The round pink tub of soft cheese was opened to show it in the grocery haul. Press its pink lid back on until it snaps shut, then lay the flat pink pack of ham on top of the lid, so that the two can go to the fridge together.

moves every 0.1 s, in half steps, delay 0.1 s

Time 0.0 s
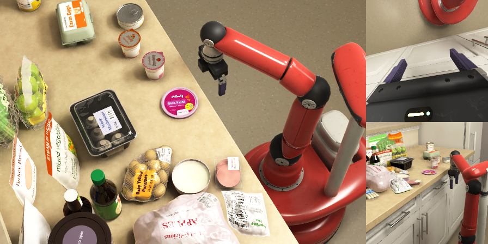C558 R513905538500600500545500410110e587880508

hold
R500494500
R500480500e500482500
R500464500e500464500
R499450503e498454501
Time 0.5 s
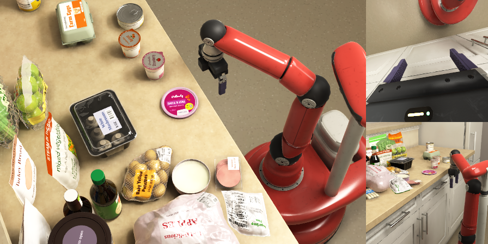C558 R513902538500600500545500410110e587879508

R499448503e496456502
R500452500e498456501
R500458500e500456500
R500462500e502456499
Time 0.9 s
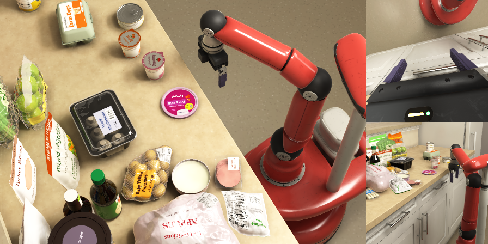C558 R513891538500600500545500411110e587867508

R500474500e504460498
R500488500
hold
hold
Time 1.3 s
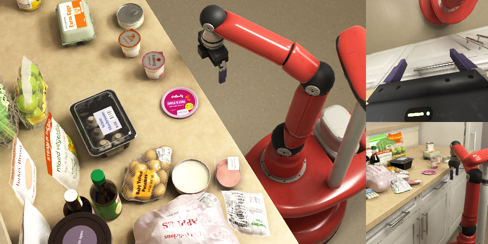C558 R513887538500600500545500411110e587862508

hold
hold
R488480481496500509500
R476458461490502521500
R466438441486502530500
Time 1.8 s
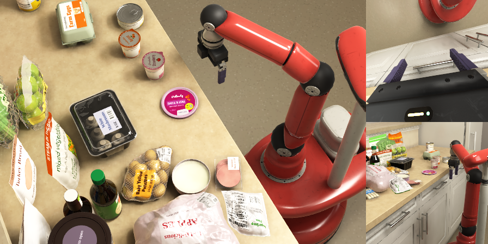C558 R511885536496600498545500410110e587862508

R461432432483502533500
R457436428482502536500
R457448428482502536500
R457464428482502536500
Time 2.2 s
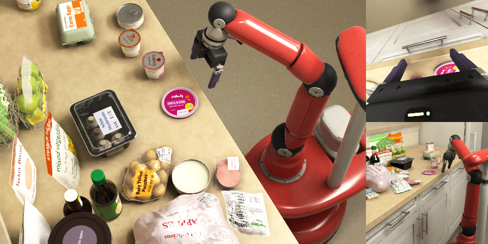C558 R502871520469594486543501410110e590862507

R457478428482504536500
R458490427482504536500
R460496431482502536500
R466500441485502532500
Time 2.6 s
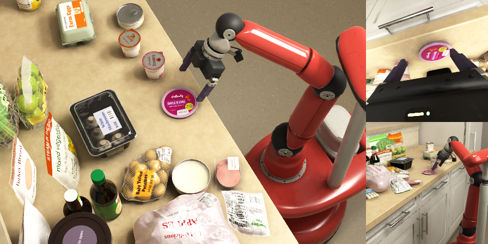C558 R493868505447581477541500409110e598864505

R471500456488502524500
R484500477494502514500
R495500494498500505500
hold
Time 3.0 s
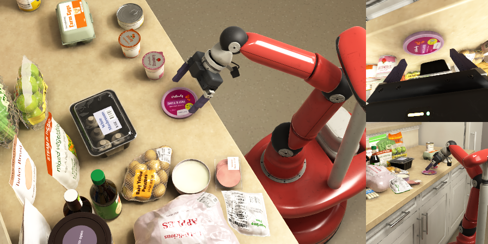C558 R490867499437573473539500408110e602865504

hold
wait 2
R497500504
hold
R497500504
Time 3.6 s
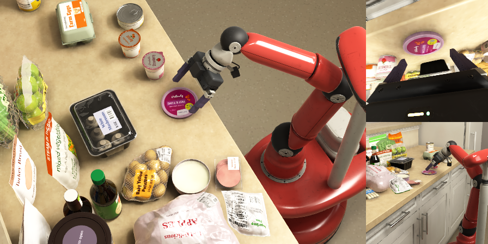C558 R490868499437573473540500408110e602865504

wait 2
R498500501
R490504498
R474510493e484496495
R459516490
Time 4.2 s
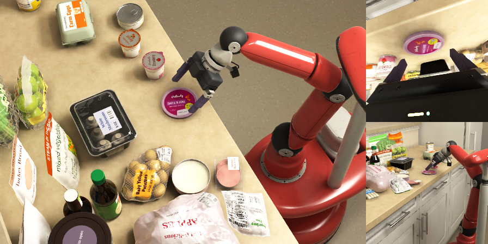C558 R489868499437573473540500408110e602865504

R453518488
R461520490
R479518495
R493518499498500501500
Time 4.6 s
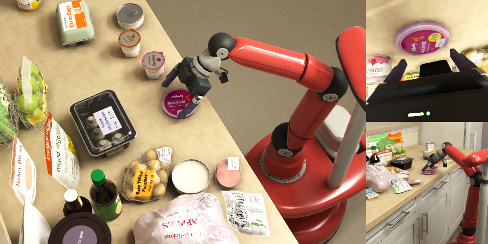C558 R481871496438573473540500408110e596864505

R501518502
R502516504
R502508504
hold
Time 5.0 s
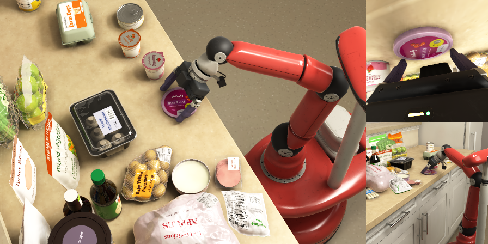C558 R480875496437573473540500408110e598864504

hold
R499500503500500500489
hold
hold
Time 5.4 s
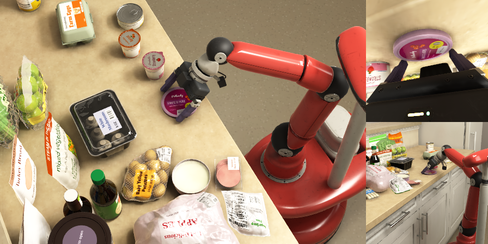C558 R480875496437573473540500408106e598864505

hold
R498500501500500500492
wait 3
R503480489502492499500
R505458475503482496500
R508442458504472495500
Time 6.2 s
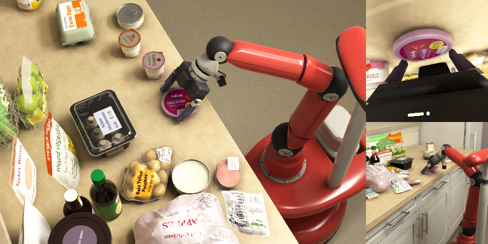C558 R481873494439573471543500410106e597864505

R509440444504466495500
R512448427504464495500
R513460415504466495500
R515472405504466495500
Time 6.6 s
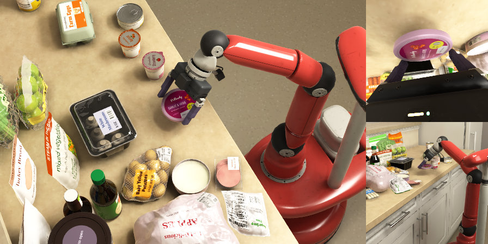C558 R483862482449577461563502422106e588862508

R518478399504464494500
R517484397504466494500
R517490397504468495500
R518496399503470496500
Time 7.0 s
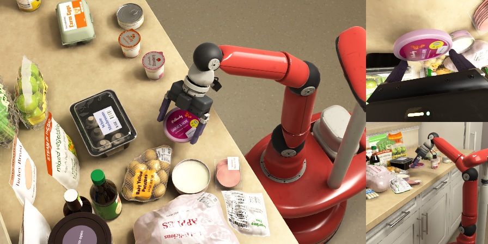C558 R486858460463580453580501440106e577861508

R518502399503472496500
R518506399503476496500
R517510401501478497500
R514510417501482497500
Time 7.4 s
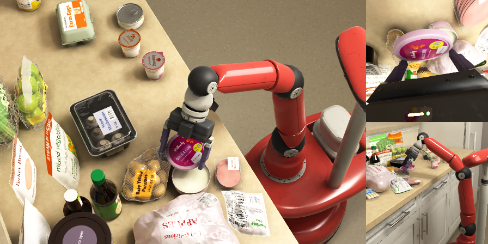C558 R490859436476582449590501457106e563863505

R510506441501486497500
R507502470
hold
R503498501
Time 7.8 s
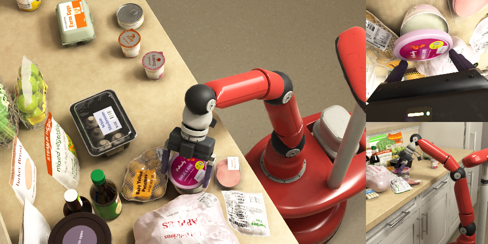C558 R491860428480583448593500463106e557864502

hold
R500500500
R504510498
R508522494498500501500
R506524495
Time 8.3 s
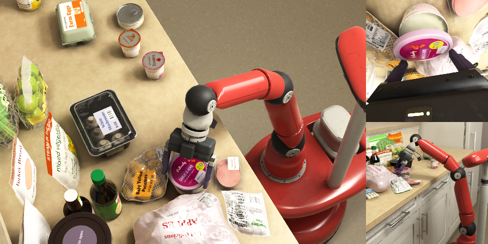C558 R492862427480583448593500463106e560863503

R504522498
R501516502
R500510504
R502504508
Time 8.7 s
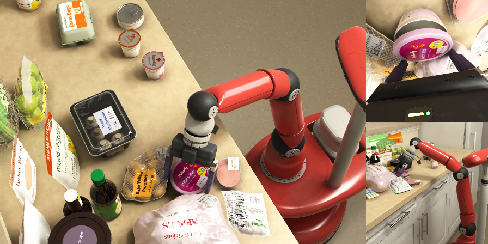C558 R492866426480583447593499463106e562863504

R504502512
R504500512493500504500
R504500507485500505500
R503502505479500508500
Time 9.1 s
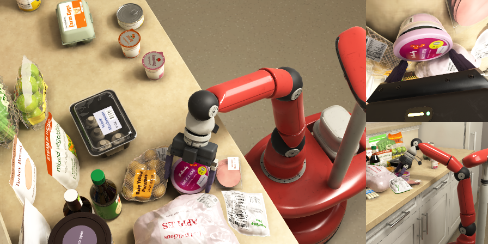C558 R493867427479581446593500463106e565862505

R503502505479500508500
R500500504
R500500504496500502500
R499500503
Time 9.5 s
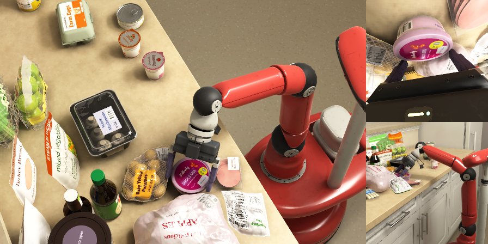C558 R493867428475573436593500463106e574862507

hold
R501500502500500500490
R501508502
R501514502
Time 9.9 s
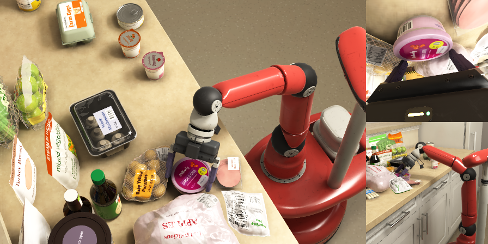C558 R493867428475573436593500463105e575861507

R501522502
R499526503
R499528503
R499526503
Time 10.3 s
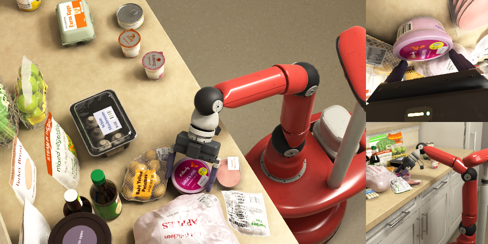C558 R493868428473571435593501463106e577861507

R499512503
R499502503504500494510
R499498503
hold
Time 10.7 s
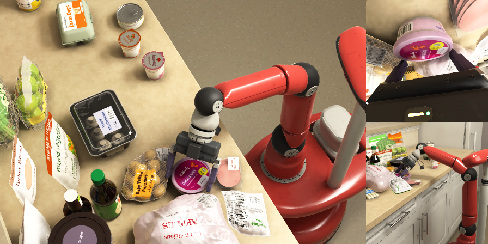C558 R493868428474572436593501463110e576862507

hold
hold
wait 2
R503496501
hold
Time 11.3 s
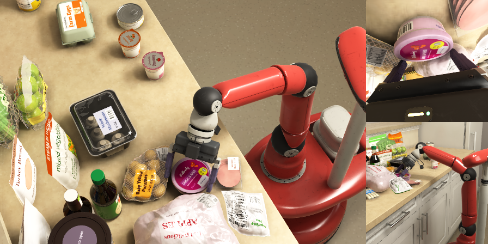C558 R493868428475573436593500463110e575862507

hold
R502498504
hold
R502494504
R502478504
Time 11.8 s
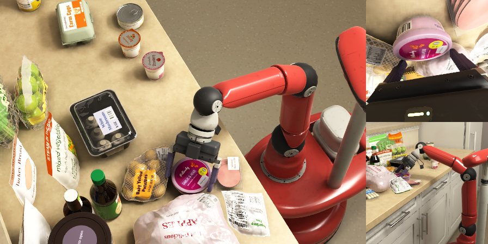C558 R493867428475573436593500463110e575861507

R506462508500496500500
R529466526504486500500
R555482546508478498473
R573496559510472497500
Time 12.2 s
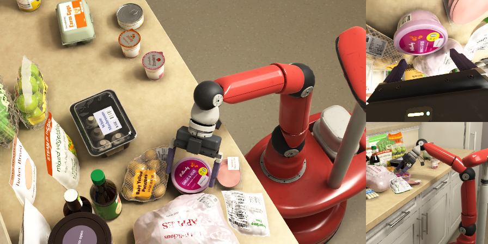C558 R495862430478574436594500467110e573862507

R575502563511470499500
R576506565513470498500e547502501
R573506564513470498500
R561504554510474497500
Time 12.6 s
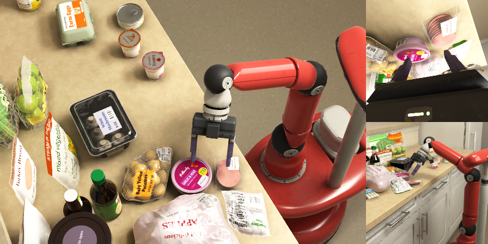C558 R513862443493579440599501489083e586862508

R545504540507480496500
R525502523
R509500509502496499500
hold
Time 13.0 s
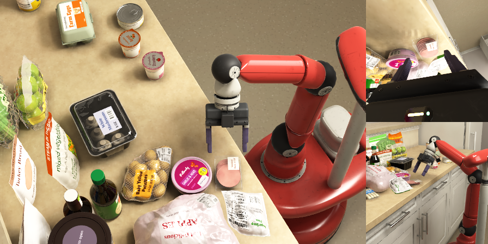C558 R521863450500582442600500501083e589862509

hold
hold
hold
R499502503
hold
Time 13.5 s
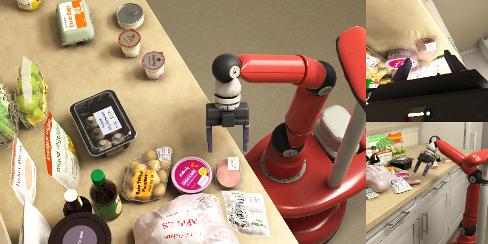C558 R521863450501582443600500501083e589862509

hold
hold
R499520489
R500540478
R500546473
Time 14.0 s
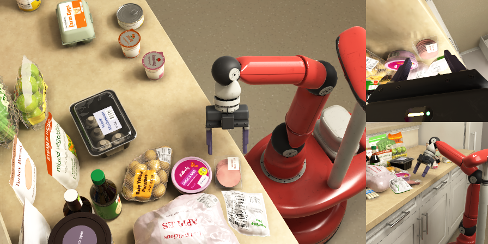C558 R521867448501582443600500501083e590862509

R500540478
R501536479
R502532481
R501520488
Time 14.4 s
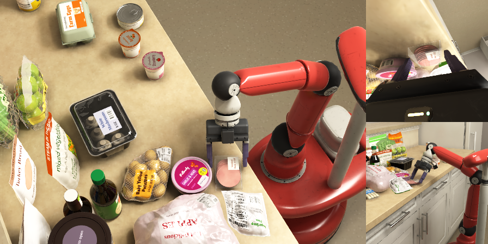C558 R521874443501582442600500501083e592863509

hold
hold
R499498503500500500472
hold
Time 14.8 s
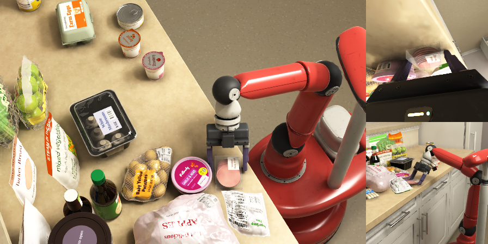C558 R521876442501582443600500501078e593863509

hold
hold
hold
hold
R498476501
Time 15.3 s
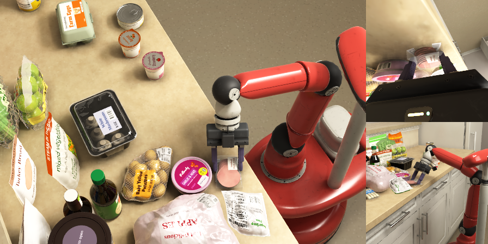C558 R521876442501582443600500501058e593863509

R498450501
R496426502
R491420500500502500500
R464440496500510500500
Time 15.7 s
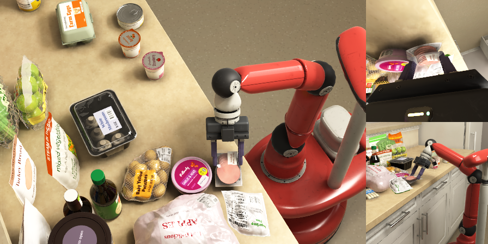C558 R520863442500582443600500501057e585862508

R436470490500516500500
R415496487498520501500
R410506485498520501500
R422508488498518501500
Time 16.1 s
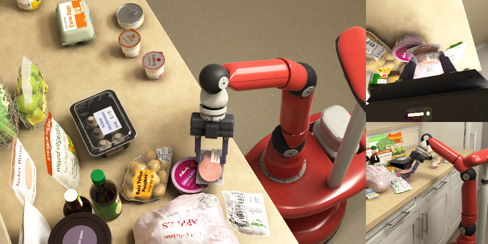C558 R506860440494582443599500489057e574862507

R442506491498514501500
R471500497
R489498501
hold
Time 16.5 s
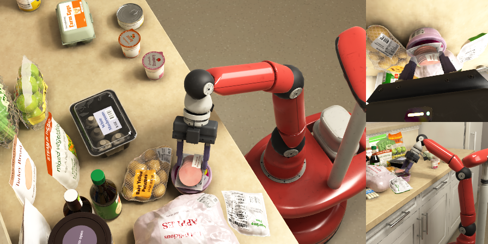C558 R496861438489582444598500482057e565862506

hold
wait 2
R502496504
hold
hold
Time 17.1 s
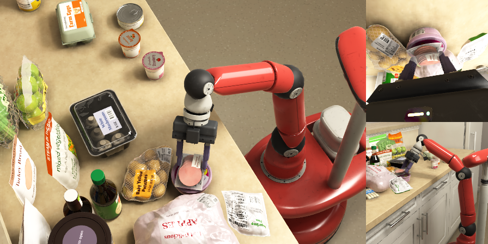C558 R496861438489582444598500482057e565862506

hold
hold
hold
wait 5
R502506504
